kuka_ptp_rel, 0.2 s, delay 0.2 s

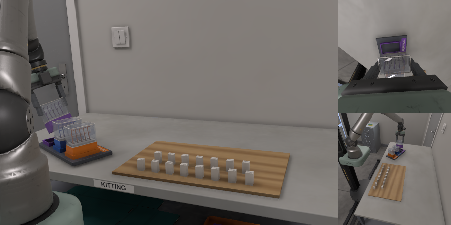R joints -34 35 9 88 -21 66 -15, 489 309 133, 7 -27 -96, 91 -37 17, 78. Torso joints 520. Base. Camera -342 -499 359, 88 41 -23, 41 -91 -5

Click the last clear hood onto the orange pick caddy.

PTP_REL {A1 -5.22, A2 -1.01, A3 -3.04, A4 4.08, A5 -8.26, A6 -2.70, A7 8.29}
GRIP(73.5)
